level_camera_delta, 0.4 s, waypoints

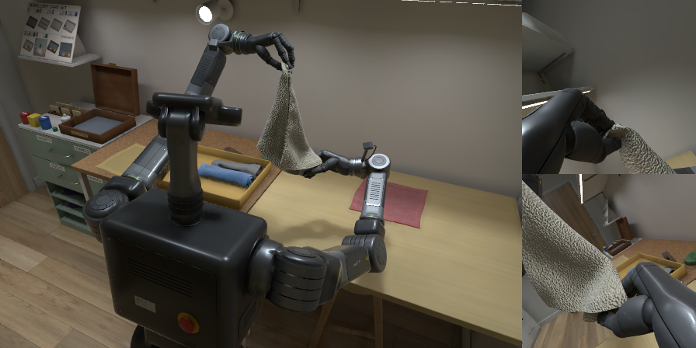R 139 604 970, -90 29 -32, -39 -20 90, 0, tips 14 36 125, 20 51 126, 4 49 126, -13 47 122, -28 49 109. L 70 281 993, 64 65 -41, -62 75 23, 0, tips 16 -37 125, 21 -51 126, 4 -48 124, -12 -47 122, -28 -49 109. Base. Camera 1602, 0 54 84, 100 1 0

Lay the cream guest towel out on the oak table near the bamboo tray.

R536483493508516489500t502521492i499487495m501493496r500500500l500500500 L499509509499496501500t500479492i499513495m500502499r500500500l500500500 B500500500
